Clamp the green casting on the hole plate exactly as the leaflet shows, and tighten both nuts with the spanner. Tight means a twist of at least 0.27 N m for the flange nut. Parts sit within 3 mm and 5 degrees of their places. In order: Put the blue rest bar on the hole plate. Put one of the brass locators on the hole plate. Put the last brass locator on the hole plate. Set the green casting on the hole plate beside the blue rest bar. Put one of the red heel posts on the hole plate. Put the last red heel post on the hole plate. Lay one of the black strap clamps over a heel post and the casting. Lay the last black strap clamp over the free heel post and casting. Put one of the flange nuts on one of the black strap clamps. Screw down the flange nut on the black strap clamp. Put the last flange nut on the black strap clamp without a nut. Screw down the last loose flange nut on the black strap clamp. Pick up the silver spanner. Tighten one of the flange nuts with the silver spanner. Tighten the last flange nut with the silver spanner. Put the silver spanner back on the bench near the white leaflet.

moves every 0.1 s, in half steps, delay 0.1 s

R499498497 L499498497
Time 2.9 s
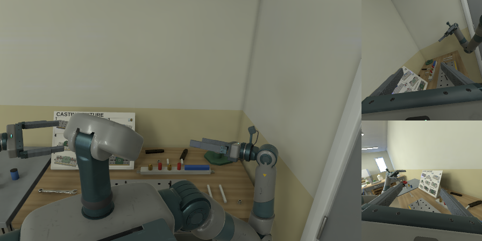C524 R521623475410507542542536583128e581701427 L387624476587507550544535417128e338689395

R499496497 L499496497
R499490497e500492500 L499490497e500492500
R499480497e500482500 L498480496e500482500
R498470496e498472499 L498470496e500472500
R499462494e498464499 L498462496e502464501
R499452494e499456502 L499454497e502456501
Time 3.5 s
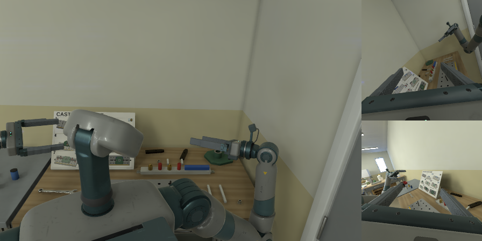C524 R521620475410507542542536583128e581698427 L387621476587507550544535417128e337686395

R499444497e502446504 L499446497e501448503
R499436497e507440507 L501436496e497442505
R499440497e505444503 L501440496e498444503
R499444497e503446502 L499444497e499446502
R499448497e500450500 L498448496e500450500
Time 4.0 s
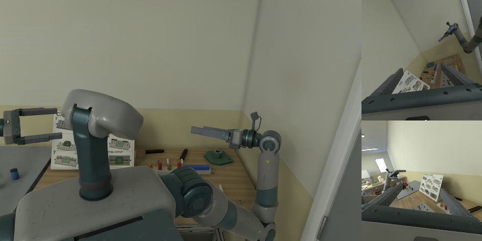C524 R521608475410507542542536583128e582686427 L387609476587507550544535417128e337675396

R499448497e499450502 L498448496e502450501
R498448496e499450502 L498448496e502450501
R498450496e497452501 L499450497e502452501
R499448497e500452500 L499450497e500452500
R501450496e500452500 L499450497e500452500
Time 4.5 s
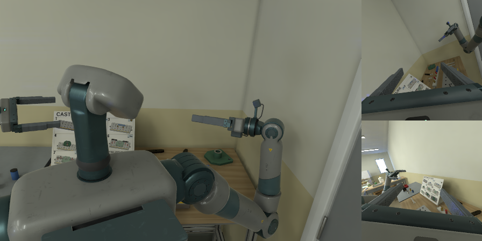C524 R521597475410507542542536583128e582674427 L387597476587507550544535417128e337663396

R501450496e500452500 L499450497e500452500
R499452494e497454501 L498452496e502454501
R498452496e497454501 L499452494e503454499
R499448497e499450502 L499450494e502452501
R499448497e500450500 L499450497e500450500
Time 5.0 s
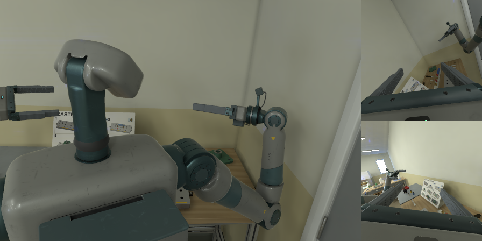C524 R521586475410507542542536583128e582664427 L387587476587507550544535417128e337652396

R499446497e502448501 L499448497e499448502
R498450496e500452500 L499450497e500450500
R498448496e499450502 L498448496e501450503
R498448496e499450502 L498448496e502450501
R501446496e499450502 L498446496e502450501
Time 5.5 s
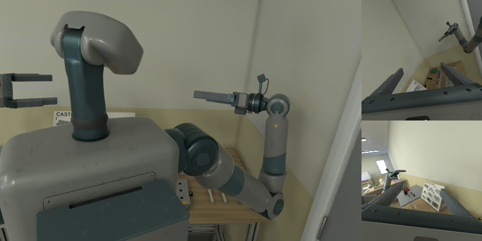C524 R521575475410507542542536583128e582652427 L387575476587507549544535417128e337641396

R501448496e500450500 L501448496e502450501
R501450496e498452499 L501450496e502452501
R498450496e498452499 L501450496e500452500
R498450496e498452499 L498450496e500450500
R498448496e500450500 L498448496e500450500
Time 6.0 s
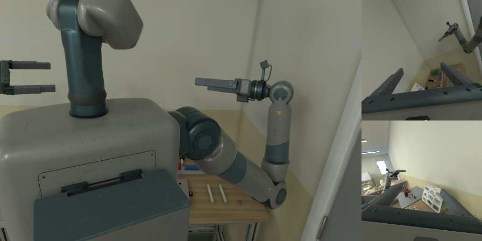C524 R521562475410507542542536583128e582639427 L387563476587507550544535417128e337627396

R499448497e499450502 L498448496e502450501
R499448497e499450502 L499448497e502450501
R501452496e496454499 L499452497e503454499
R499460494e492460494 L501460496e505458496
R499468494e493470496 L499470494e503468495
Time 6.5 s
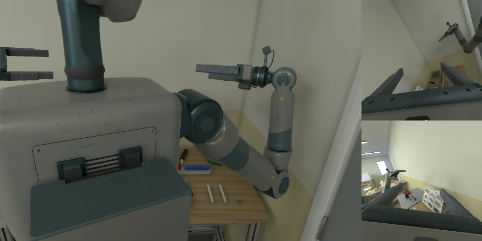C524 R521552475410507542542536583128e581630427 L387553476587507550544535417128e337618396

R498478496e497480498 L499480494e501480498
L498490496
hold
hold
hold
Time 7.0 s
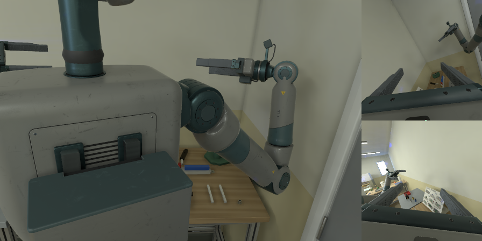C524 R521548475410507542542536583128e581626426 L387549476587507550544535417128e338614395

hold
hold
B503504500
B510513500
B520526500
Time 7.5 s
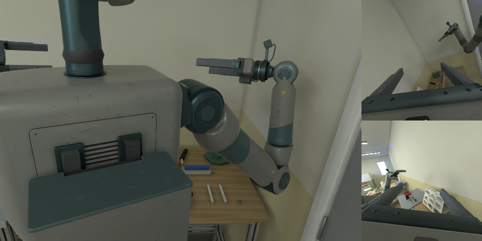C524 R520548475410506542542537583128e578626427 L386548476587507550544535417128e335614396

B528536500
B532542500
B533543500
B530540500
B523531500
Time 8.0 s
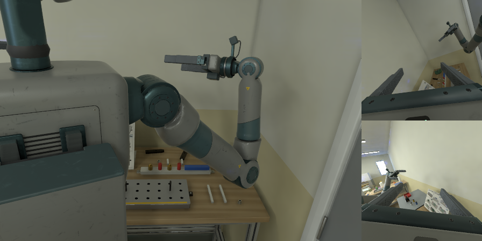C524 R489548481410508542542536583128e551625432 L355550481587507550545534417128e308614400

B514519500
hold
hold
hold
hold
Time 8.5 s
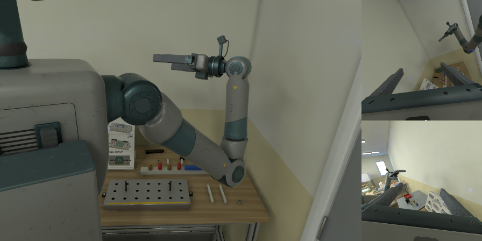C524 R486548481410507542542536583128e545626432 L353548481587507549544535417128e302614401

hold
hold
hold
hold
hold
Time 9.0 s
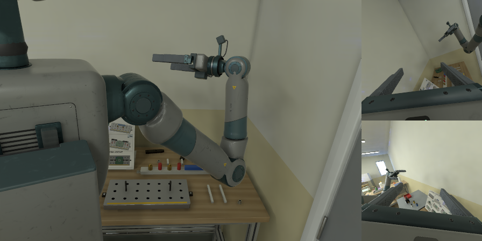C524 R485548481410507542542536583128e545625433 L351549482587507550545535417128e302614401

hold
hold
hold
hold
R497496493
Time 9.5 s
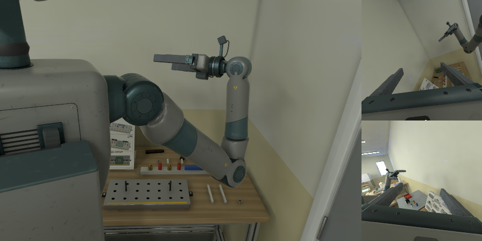C524 R485548481410507542542536583128e545626433 L352549482587507550544535417128e302614401

R496494492499498502500
R492492490501494503500
R487490487499490504500e503498499
R485486483500488507500e505498496
R480482480499484509500e506496494
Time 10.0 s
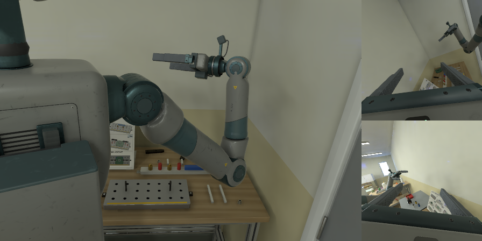C524 R484547480407505538537538585128e546625433 L352549482587507550544535417128e302614401

R478478476498482511500e505496496
R477474473496480514500e507494497
R477472470495478516500e507496497
R477466470492474519500e507494497
R478460468491472521500e508494496
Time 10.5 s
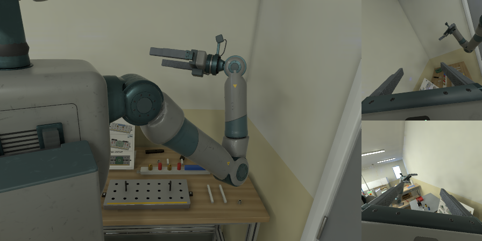C524 R479542475403497524521543588128e547624432 L352549482587507550544535417128e302614401

R480456468489472524500e508494496
R485452471487472527500e509494494
R490448475483470529500e511494495
R495444482479470532500e511492495
R502440489474470536500e511492495
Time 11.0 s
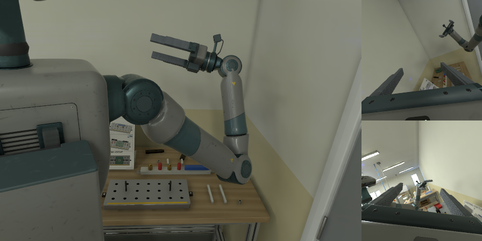C524 R475532470402478503491553584128e549622431 L352549482587507550544535417128e302614401

R509438501470472538500e510492492
R514438514466474540500e511492491
R520440532461476541500e513490492
R523446551454478541500e513490492
R529454572446480541500e512490493
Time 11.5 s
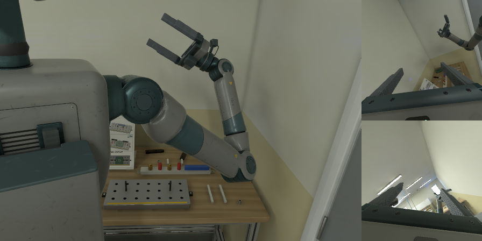C524 R478519473414449492456564563128e552620429 L352549482587507550544535417128e302614401

R529468594442482541500e513488492
R530486614436486539500e513488492
R527508633430490537500e515484491
R523534650423492533500e515486491
R517566662418494530500e514484493
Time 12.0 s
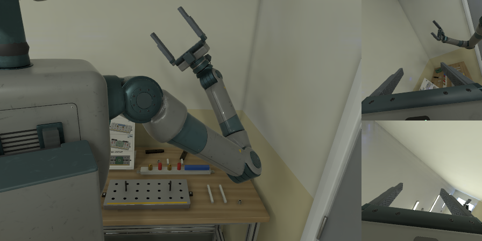C524 R485515498434426514429567523128e555617427 L352549482587507550544535417128e302614401

R510600670413496526500e513486492
R500638670407496520500e513484492
R491674662404498515500e514484493
R481708648400500506500e514482497
R468736628400500496500e514478504
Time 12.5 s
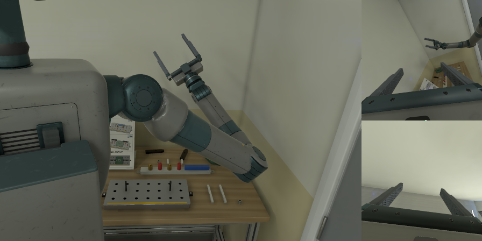C524 R487543537446441560417551477128e559614425 L352549482587507550544535417128e302614401

R458750604403502484500e511474519
R449748574412500470500e508470532
R444736542421494457500e506464545
R442720507429486448500e504460553
R449706479434478444500e502458554
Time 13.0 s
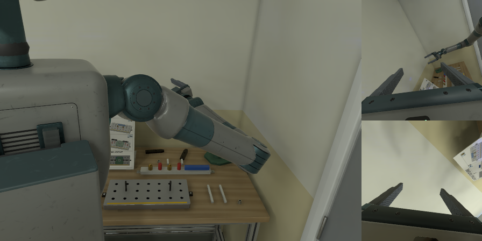C524 R477598557441502581425537445128e561608429 L352549482587507550544535417128e302614401

R461694450438470442500e501454556
R470680425440464441500e497452558
R480662407445460442500e494454560
R486632412453462447500e487462563
R492598432465468455500e481470562
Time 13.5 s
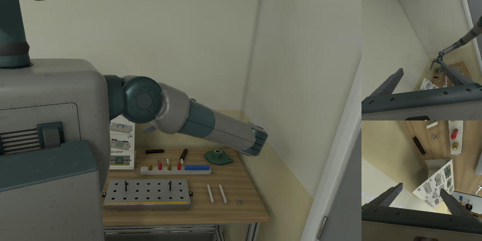C524 R469641544439561551459530414128e561599440 L352549482587507550544535417128e302614401

R496570455478474461500e477478557
R501552469484480466500e476482551
R509544475487484465500e476486547
R517538478489484466500e476486544
R527534482490486465500e477484542
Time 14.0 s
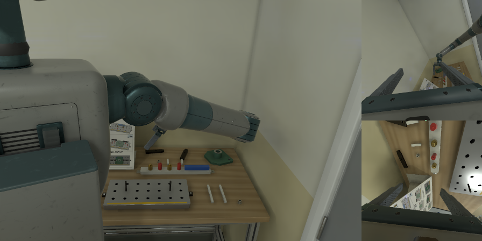C524 R469656535454584528483523404128e557593452 L352549482587507550544535417128e302614401

R533528486492488466500e479482539
R539524488492490466500e480482537
R544518488492490466500e482482534
R550514490492490466500e483478532
R553508492493492467500e484480528
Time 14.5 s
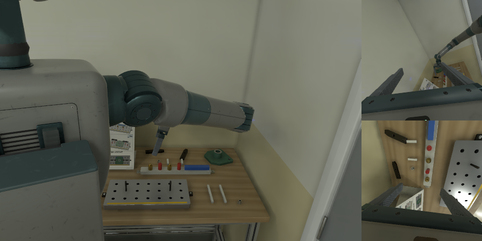C524 R477663533475595518498518402128e554588460 L352549482587507550544535417128e302614401

R558504493493494467500e485480526
R559500494492496468500e486482524
R561496495494496470500e487480523
R560492496495496471500e488480521
R560490496495498471500e490480519
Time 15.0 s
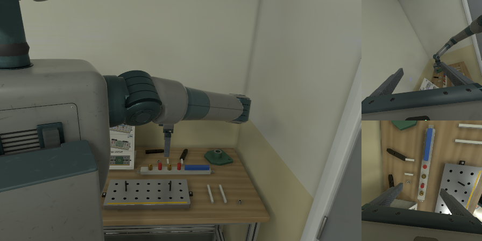C524 R490664532499599512506512401128e552582465 L352549482587507550544535417128e302614401

R560486496495498471500e491480518
R560484496496500473500e490486515
R557482497495500475500e491486513
R555482496497500476500e492488512
R551480495497500476500e491486513
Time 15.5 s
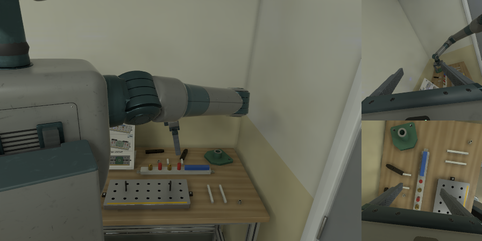C524 R504661531519598508509506401128e551577468 L352549482587507550544535417128e302614401

R548480496497500479500e492488512
R545480496498502482500e492488512
R543480497498502482500e493490510
R539482495498502484500e494490508
R532482495499502487500e496492507
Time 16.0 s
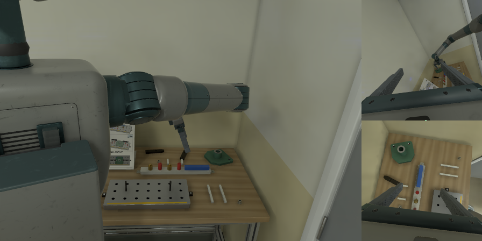C524 R515658531534594506509503400128e551573469 L352549482587507550544535417128e302614401

R528484494499502487500e496492507
R523486494498502489500
R519486496498500492500
R517488497499500494500
R511492498501500496500
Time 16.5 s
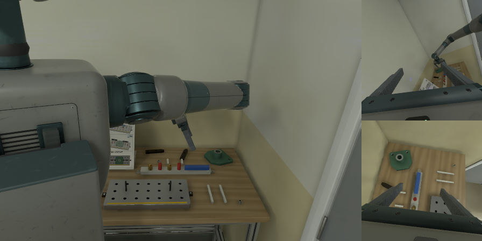C524 R521655530542591504508500400128e551571469 L352549482587507550544535417128e302614401

R507494497
hold
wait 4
R497496493
R497494493
hold
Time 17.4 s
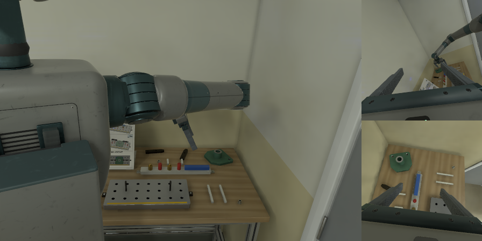C524 R522654530543590504508500400128e551571469 L352549482587507550544535417128e302614401

hold
hold
R499498512498500499460
R499506523498500499460
R497542527501500498460
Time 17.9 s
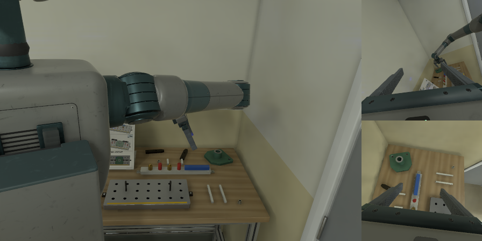C524 R522654531543590503508500400122e551571470 L352549482587507550544535417128e302614401

R497578522501500498460
R499594512501500498462
R499584504501500498461e471536515
R498562499e479524510
R499540497502500501491
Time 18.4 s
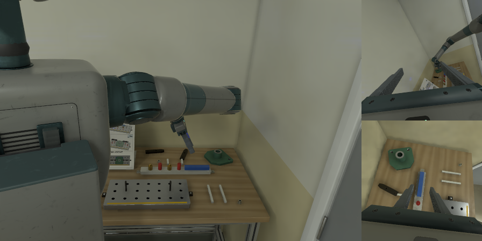C524 R522669536544590503508499400049e545579473 L352549482587507550544535417128e302614401

R499526497
R499520497
hold
R499504497
hold
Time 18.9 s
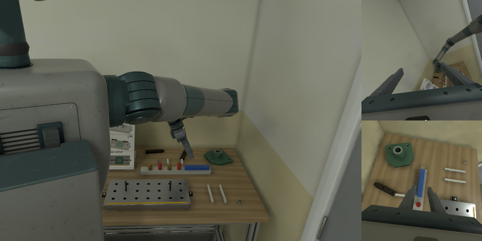C524 R522677536544590503508500400040e543581474 L352549482587507550544535417128e302614401

hold
hold
R504508498
R510520499
R519540500
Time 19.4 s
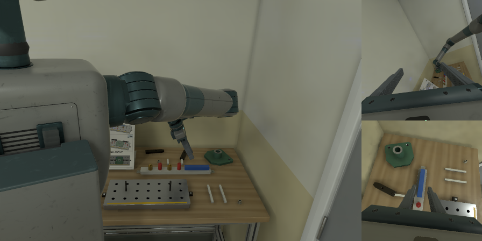C524 R522678536544590503508500400040e543581474 L352549482587507550544535417128e302614401

R525552502
R529560503502502501500
R529558503
R526550500
R519538500
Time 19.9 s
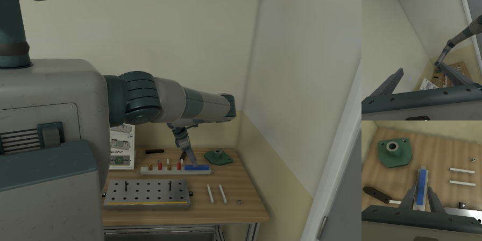C524 R528690537544590503507500400040e541586474 L352549482587507550544535417128e302614401

R514526500
R510518499
hold
hold
hold
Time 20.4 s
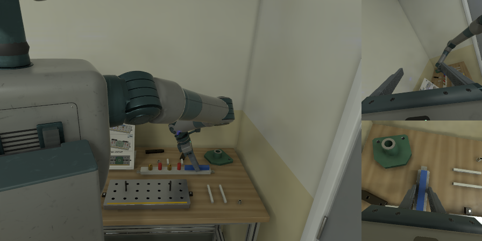C524 R531696537544590503507500400040e540589474 L352549482587507550544535417128e302614401

R499496497500500500460
hold
hold
hold
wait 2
R499486497
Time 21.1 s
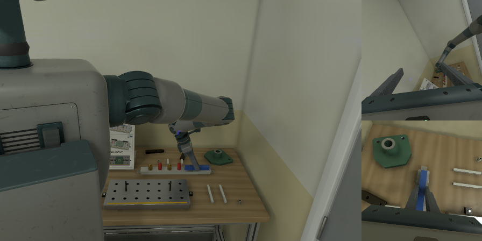C524 R531696537544590503507500400021e540589474 L352549482587507550544535417128e302614401

R499474497
R499454497
R498438496
R484418487 L499498494
R468408476
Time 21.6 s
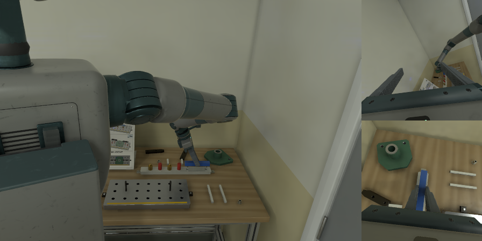C524 R531688537543590503507500400021e543586473 L352549482587507550544535417128e302614401

R438422459
R415446444e493490510
R397474434e479506517
R393488429
R390496427
